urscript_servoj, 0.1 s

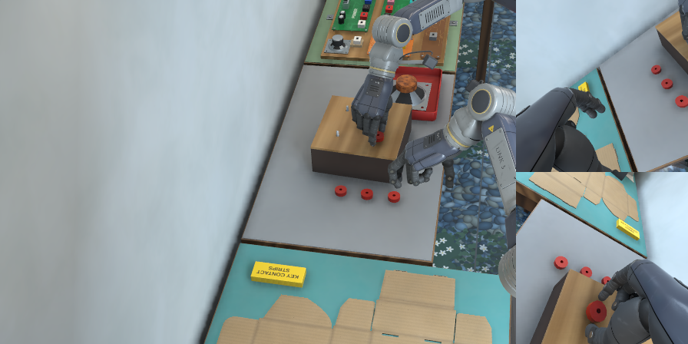R joints 39 84 -89 89 98 -57 -25, 506 -60 100, 1 0 -100, 33 94 0, 21, tips 15 22 124, 15 72 125, 6 44 74, -10 40 66, -22 39 59. L joints 58 82 -66 130 64 -99 63, 401 184 191, 0 0 -100, -100 0 0, 84, tips 15 3 125, 24 -96 125, 7 -96 125, -10 -40 66, -21 -39 59. Torso joints 512. Base. Camera 424 1342 1288, 19 -71 -67, -98 -17 -10
servoj([0.6809, 1.4654, -1.5478, 1.5476, 1.7188, -0.9893, -0.4419]) # right
rq_move(199) # right
set_thumb([0.015, 0.022, 0.124]) # right
set_index([0.015, 0.072, 0.125]) # right
set_middle([0.006, 0.044, 0.074]) # right
set_ring([-0.010, 0.040, 0.066]) # right
set_little([-0.022, 0.039, 0.059]) # right
servoj([1.0053, 1.4359, -1.1493, 2.2706, 1.1244, -1.7253, 1.0913]) # left
rq_move(33) # left
set_thumb([0.015, 0.003, 0.125]) # left
set_index([0.024, -0.096, 0.125]) # left
set_middle([0.007, -0.096, 0.125]) # left
set_ring([-0.010, -0.040, 0.066]) # left
set_little([-0.021, -0.039, 0.059]) # left
set_torso([0.512])
set_base([0.000, 0.000, 0.0000])

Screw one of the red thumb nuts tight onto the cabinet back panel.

servoj([0.5720, 1.3824, -1.4147, 1.3283, 1.8654, -1.2769, -0.9632]) # right
rq_move(201) # right
set_little([-0.021, 0.039, 0.060]) # right
servoj([1.0061, 1.4361, -1.1482, 2.2702, 1.1257, -1.7254, 1.0901]) # left
rq_move(32) # left
set_thumb([0.015, 0.003, 0.124]) # left
set_ring([-0.010, -0.040, 0.067]) # left
set_little([-0.021, -0.039, 0.060]) # left
